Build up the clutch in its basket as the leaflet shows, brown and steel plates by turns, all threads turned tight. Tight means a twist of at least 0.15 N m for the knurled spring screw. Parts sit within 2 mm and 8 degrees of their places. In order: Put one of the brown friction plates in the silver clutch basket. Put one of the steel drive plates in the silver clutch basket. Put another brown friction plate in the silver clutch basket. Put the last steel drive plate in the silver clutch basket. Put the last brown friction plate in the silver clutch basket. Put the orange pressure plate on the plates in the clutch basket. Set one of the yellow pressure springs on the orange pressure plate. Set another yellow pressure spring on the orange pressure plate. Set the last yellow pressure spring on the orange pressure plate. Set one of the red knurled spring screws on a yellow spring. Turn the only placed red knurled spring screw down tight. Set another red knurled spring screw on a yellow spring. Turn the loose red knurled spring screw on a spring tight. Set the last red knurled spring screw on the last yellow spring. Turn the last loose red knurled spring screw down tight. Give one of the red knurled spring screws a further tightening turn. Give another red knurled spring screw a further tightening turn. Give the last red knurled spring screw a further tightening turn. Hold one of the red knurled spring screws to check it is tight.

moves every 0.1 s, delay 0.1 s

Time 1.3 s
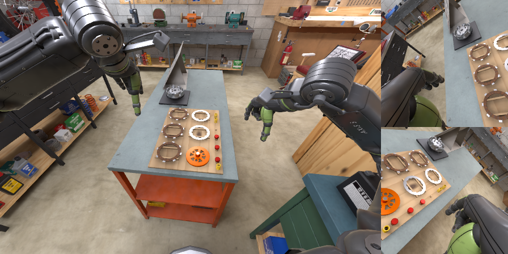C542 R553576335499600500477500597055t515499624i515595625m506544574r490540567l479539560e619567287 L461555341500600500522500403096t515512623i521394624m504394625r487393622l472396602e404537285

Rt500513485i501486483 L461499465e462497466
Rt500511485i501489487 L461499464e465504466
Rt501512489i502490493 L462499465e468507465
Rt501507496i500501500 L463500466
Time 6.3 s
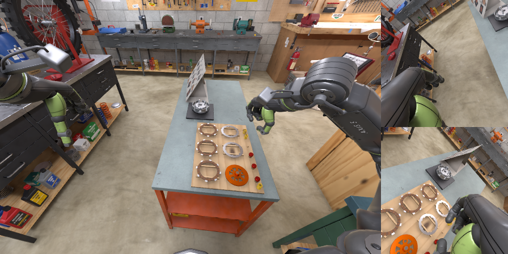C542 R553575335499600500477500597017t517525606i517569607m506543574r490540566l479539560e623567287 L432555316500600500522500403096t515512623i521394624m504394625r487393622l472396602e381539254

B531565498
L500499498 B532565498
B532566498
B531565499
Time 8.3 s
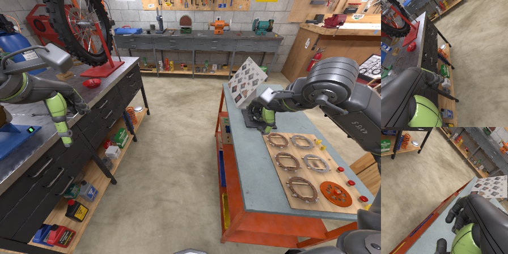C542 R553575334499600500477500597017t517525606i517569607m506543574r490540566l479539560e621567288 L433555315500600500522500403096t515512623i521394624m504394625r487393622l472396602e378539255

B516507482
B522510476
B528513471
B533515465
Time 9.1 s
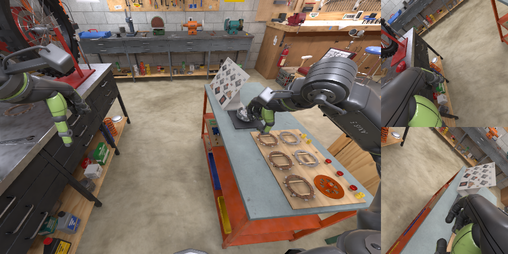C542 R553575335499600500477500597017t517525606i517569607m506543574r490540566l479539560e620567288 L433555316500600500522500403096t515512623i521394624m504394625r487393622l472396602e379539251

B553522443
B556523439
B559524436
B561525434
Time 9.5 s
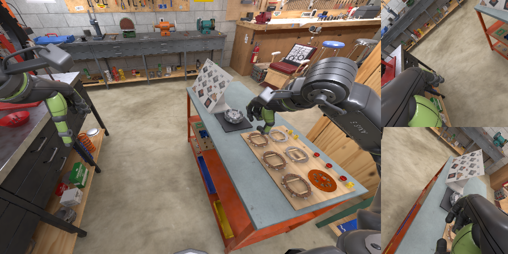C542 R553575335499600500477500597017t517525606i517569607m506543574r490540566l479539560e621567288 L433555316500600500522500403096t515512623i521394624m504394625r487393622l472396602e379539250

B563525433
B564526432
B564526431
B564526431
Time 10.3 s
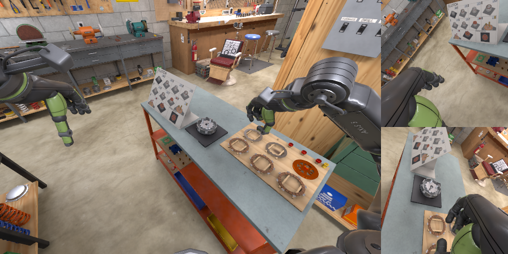C542 R553575335499600500477500597017t517525606i517569607m506543574r490540566l479539560e621567288 L433555316500600500522500403096t515512623i521394624m504394625r487393622l472396602e380539249

B557523439
B554522442
B551521445
B547520449
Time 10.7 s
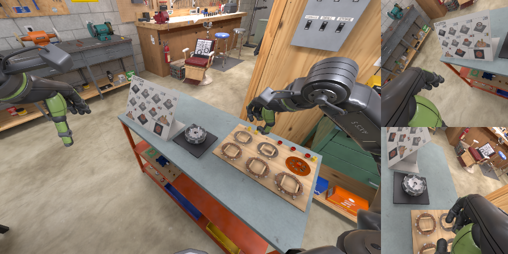C542 R553575334499600500477500597017t517525606i517569607m506543574r490540566l479539560e621567287 L433555315500600500522500403096t515512623i521394624m504394625r487393622l472396602e379539250

B542518454
B538517458
B534515463
B529513469
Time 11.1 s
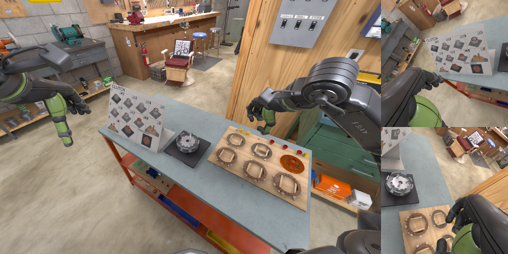C542 R553575334499600500477500597017t517525606i517569607m506543574r490540566l479539560e621567287 L433555315500600500522500403096t515512623i521394624m504394625r487393622l472396602e379539251

B523510475
B517508480
B512506486
B507503493
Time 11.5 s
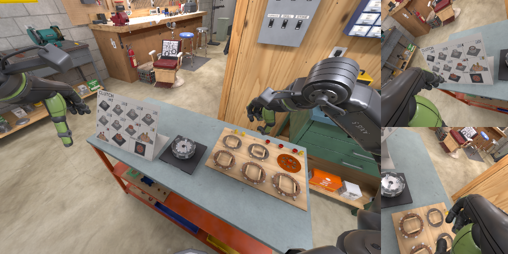C542 R553575334499600500477500597017t517525606i517569607m506543574r490540566l479539560e621567287 L433555315500600500522500403096t515512623i521394624m504394625r487393622l472396602e378539253

hold
hold
hold
hold
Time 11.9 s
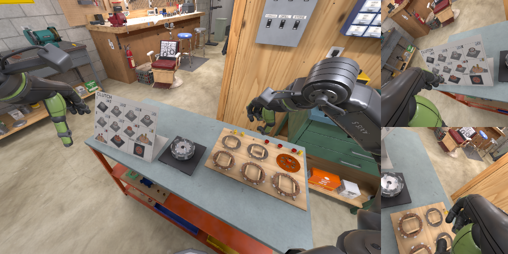C542 R553575334499600500477500597017t517525606i517569607m506543574r490540566l479539560e620567287 L433555315500600500522500403096t515512623i521394624m504394625r487393622l472396602e377539255

hold
hold
R499499499
R497500498499500502500
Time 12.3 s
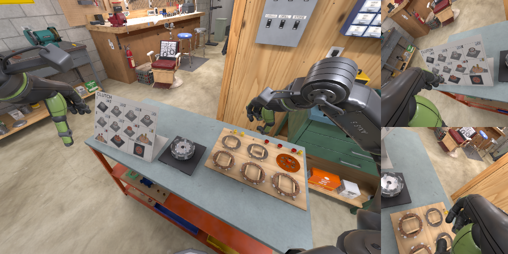C542 R553575335499600500477500597017t517525606i517569607m506543574r490540566l479539560e620567288 L433555315500600500522500403096t515512623i521394624m504394625r487393622l472396602e378539255

R493502498499501505500
R488504498498501508500
R484505497496501510500
R480506497495502513500
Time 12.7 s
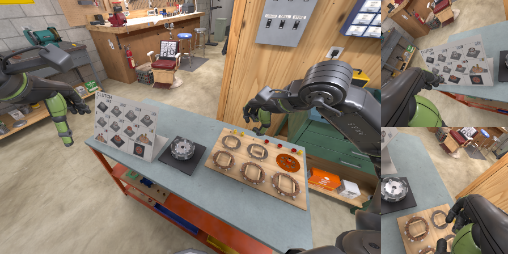C542 R549577334491600497478501597017t517525606i517569607m506543574r490540566l479539560e620569288 L433555315500600500522500403096t515512623i521394624m504394625r487393622l472396602e377539255

R476506496494503516500
R474506495492503519500
R472506494490504521500
R470505493487506524500
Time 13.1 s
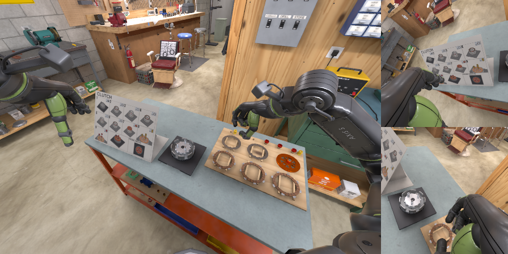C542 R537579332466593487481506598017t517525606i517569607m506543574r490540566l479539560e618573288 L433555315500600500522500403096t515512623i521394624m504394625r487393622l472396602e378539255

R468503492485507526500
R468501491482508528500
R469497491479510531500
R470492491475511534500e494526488
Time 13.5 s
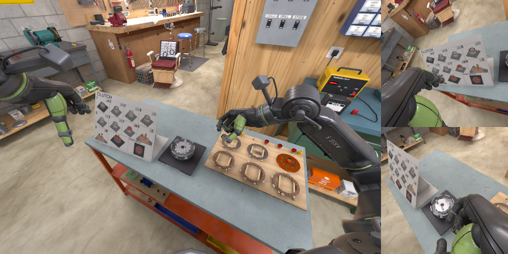C542 R522579328431567472485525596017t517525606i517569607m506543574r490540566l479539560e616582286 L433555315500600500522500403096t515512623i521394624m504394625r487393622l472396602e378539255

R473485492471511537500e494527485
R478476493465511542500e493527483
R485465494461510546500e493527480
R495455497458508548500e493524480
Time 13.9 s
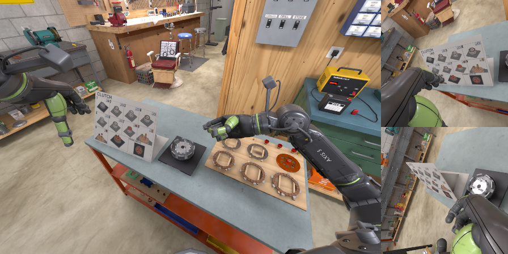C542 R511569325405502469475557578017t517525606i517569607m506543574r490540566l479539560e613593280 L433555315500600500522500403096t515512623i521394624m504394625r487393622l472396602e378539255

R506449502458505548500e493520482
R517449507459502546500e493517484
R526452512460500545500e493515486
R533459516461499544500e494514487
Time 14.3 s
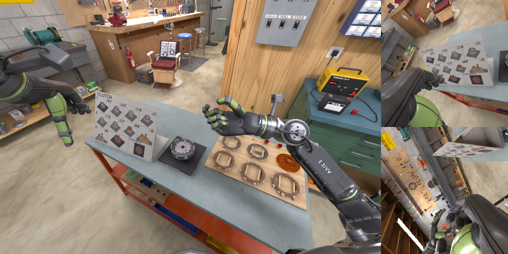C542 R516545329429430497435565539017t517525606i517569607m506543574r490540566l479539560e611602272 L433555315500600500522500403096t515512623i521394624m504394625r487393622l472396602e378539255

R538467520461497543500e494513488
R541476523462495542500e493512489
R542485524463494541500e493511490
R540494524464494539500e493510491
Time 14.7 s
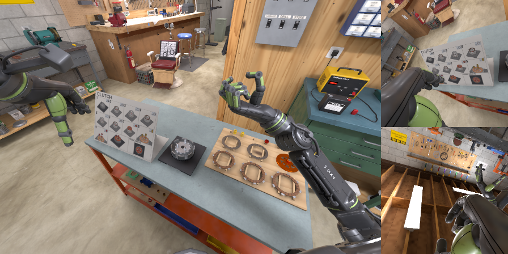C542 R534532341480413545403526506017t517525606i517569607m506543574r490540566l479539560e609606267 L433555316500600500522500403096t515512623i521394624m504394625r487393622l472396602e378539255

R535502522465493537500
R528508520466491535500
R521511516468490533500e494506498
R514513513470489530500e493507500
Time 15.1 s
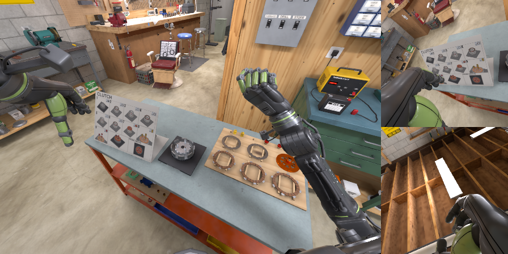C542 R549536352510447584404472494017t517525606i517569607m506543574r490540566l479539560e607609263 L433555316500600500522500403096t515512623i521394624m504394625r487393622l472396602e377539255

R508517510471489527500e493506501
R504522508470489526500e493506500
R502531506466489527500e491508499
R504542505463492526500e489510496
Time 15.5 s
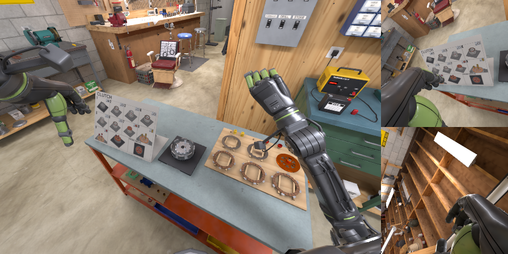C542 R552547358507495600424435502017t517525606i517569607m506543574r490540566l479539560e605612263 L433555316500600500522500403096t515512623i521394624m504394625r487393622l472396602e378539255

R509553504462497523500e487512492
R515560502463503519500e485514488
R520565498464507517500e484514485
R523566493465511515500e484513484
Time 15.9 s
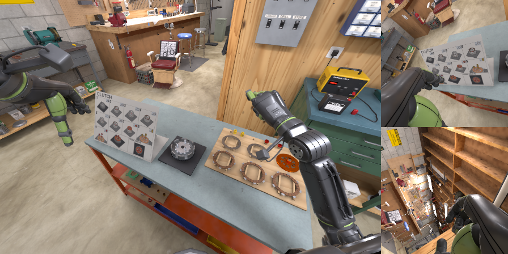C542 R556573359498549587447426541017t517525606i517569607m506543574r490540566l479539560e599617260 L433555316500600500522500403096t515512623i521394624m504394625r487393622l472396602e378539255

R525566488467513514500e484512483
R525563482469515513500e484511482
R523559478471515511500e485510483
R521554475473515510500e487508484
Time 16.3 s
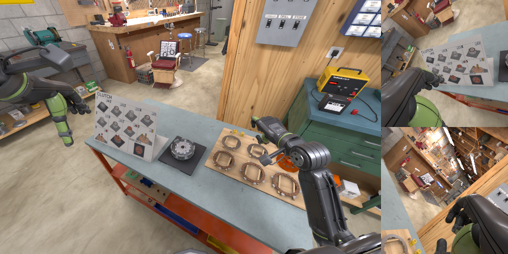C542 R566602352497584555473447580017t517525606i517569607m506543574r490540566l479539560e592622251 L433555316500600500522500403096t515512623i521394624m504394625r487393622l472396602e378539255

R519549473475515509500e488506485
R516543472477515508500e489505486
R513537472480513507500e490504488
R510531473483512506500e491504489
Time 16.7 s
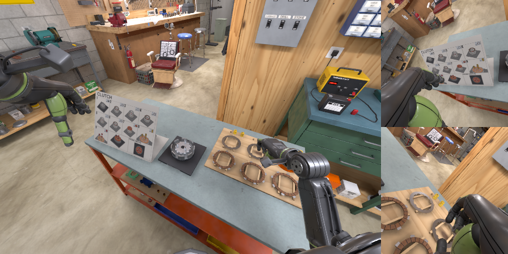C542 R574624340494597523498477597017t517525606i517569607m506543574r490540566l479539560e587625244 L433555316500600500522500403096t515512623i521394624m504394625r487393622l472396602e378539255

R509525476485510504500e493503491
R507519479488508503500
R505515483490507503500
R503510488493505502500
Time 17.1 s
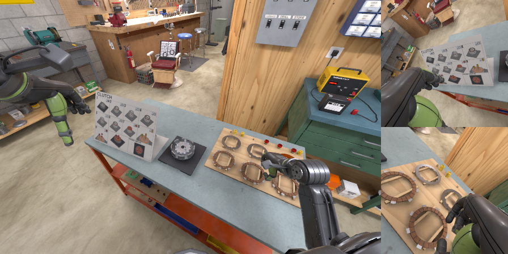C542 R577634330489599503512498599017t517525606i517569607m506543574r490540566l479539560e584627239 L433555316500600500522500403096t515512623i521394624m504394625r487393622l472396602e378539255

R502505493496503501500
R501501496
hold
R500499499
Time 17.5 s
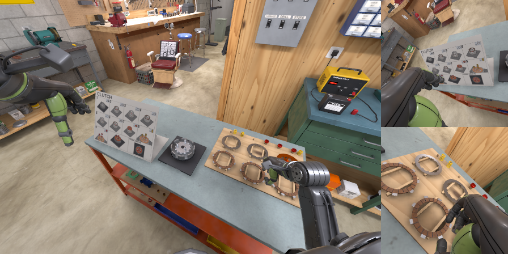C542 R578637327488599499516503599017t517525606i517569607m506543574r490540566l479539560e583627238 L433555316500600500522500403096t515512623i521394624m504394625r487393622l472396602e378539255

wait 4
R501499500
hold
hold
hold
R498511500
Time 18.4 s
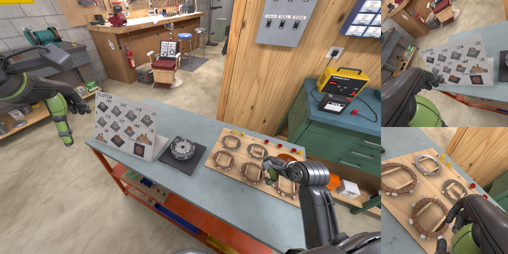C542 R578637328488599499516503599017t517525606i517569607m506543574r490540566l479539560e583627238 L433555316500600500522500403096t515512623i521394624m504394625r487393622l472396602e378539255

R495523501500499500500
R494529501
R494530501
R494529501
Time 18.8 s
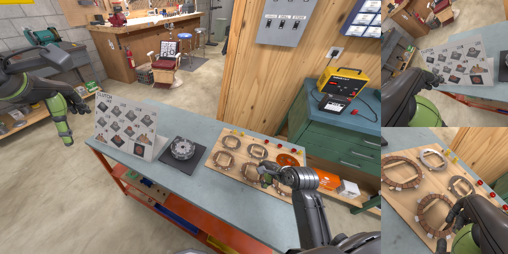C542 R576646329487599498515504599017t517525606i517569607m506543574r490540566l479539560e580627235 L433555316500600500522500403096t515512623i521394624m504394625r487393622l472396602e378539255

R495527501500499500500e496500492
R497521500e504497493
R499514500e507497494
R500507499e504498496
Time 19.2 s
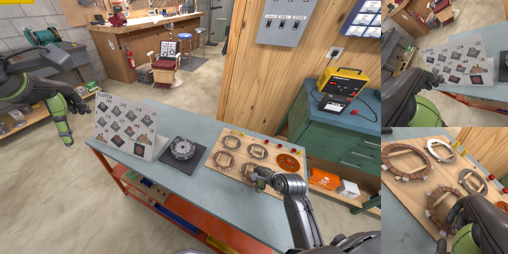C542 R574657329487599498515504599017t517525606i517569607m506543574r490540566l479539560e579627232 L433555316500600500522500403096t515512623i521394624m504394625r487393622l472396602e378539255

hold
hold
hold
R501498501t500505500i500495500
R501498502
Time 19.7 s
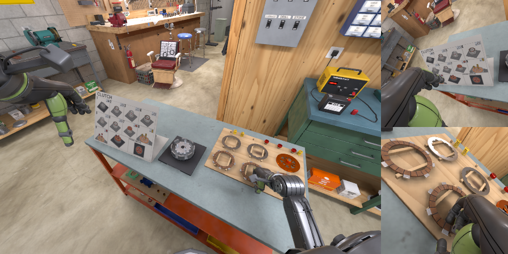C542 R574659329487599498515504599017t517525606i517569607m506543574r490540566l479539560e580627231 L433555316500600500522500403096t515512623i521394624m504394625r487393622l472396602e378539255

hold
Ri501495500
hold
Rt500497500i500495500
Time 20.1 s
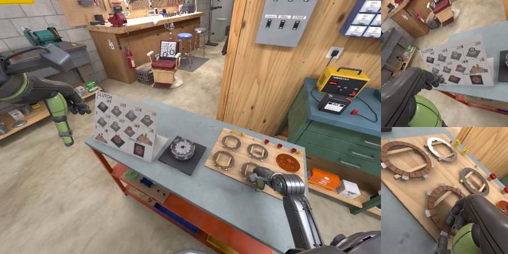C542 R574658330487599498515504599009t517530606i518563608m506543574r490540566l479539560e580627232 L433555316500600500522500403096t515512623i521394624m504394625r487393622l472396602e378539255

Rt500496500i500495500
Ri500495500
Ri501495500
Ri500495500
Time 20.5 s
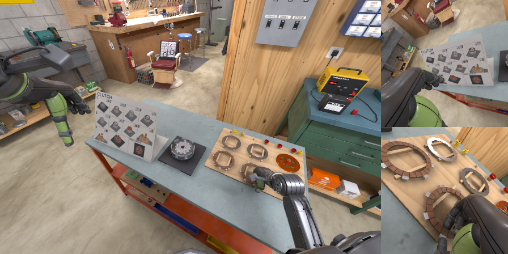C542 R574658330487599498515504599009t517526606i518558608m506543574r490540566l479539560e580627232 L433555316500600500522500403096t515512623i521394624m504394625r487393622l472396602e378539255

Ri500499500
Rt500504499i500498498m500500499r500500499l500500499
Rt501506498i501496497m500500497r500500497l500500497
Rt501507497i501494496
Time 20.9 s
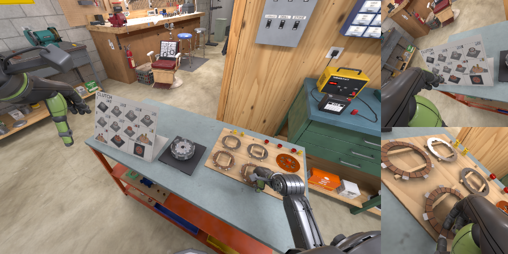C542 R574658330487599498515504599009t517527607i518557608m506543574r490540566l479539559e580627232 L433555316500600500522500403096t515512623i521394624m504394625r487393622l472396602e378539255

R501498499t500505497m500500497r500500497
R501490500m500500497r500500497l501501497
R500480500m500500497
R500475500m500500497r500500497
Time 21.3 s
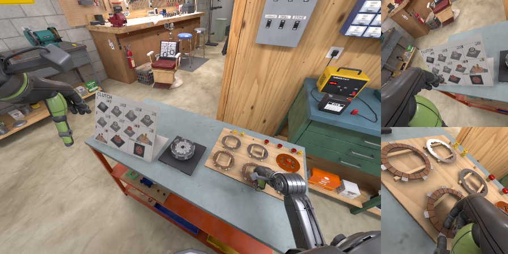C542 R575656330487599498515504599007t518529607i518559609m506544570r490540562l479540556e580627232 L433555316500600500522500403096t515512623i521394624m504394625r487393622l472396602e378539255

R500477500m500500497r500501497l500500498
R500486500
Rm500500497r500501497l500500498
hold
